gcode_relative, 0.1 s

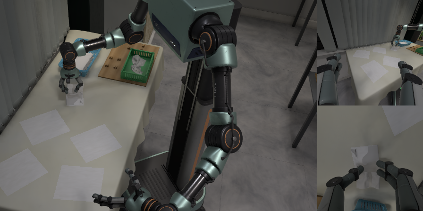R 413 -360 817, 0 0 -100, 94 -35 0, 28, tips 0 -23 146, 12 22 146, -12 23 147. L 490 381 1027, 38 -89 -23, -92 -40 1, 126, tips 0 75 145, 12 -74 147, -12 -74 147. Base. Camera 774 1018 2064, -40 -61 -68, -88 46 11

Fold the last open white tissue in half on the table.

T1 G91 G1 X-1.1 Y-0.4 Z-0.1 A0.0 B0.0 C3.0 S18.8
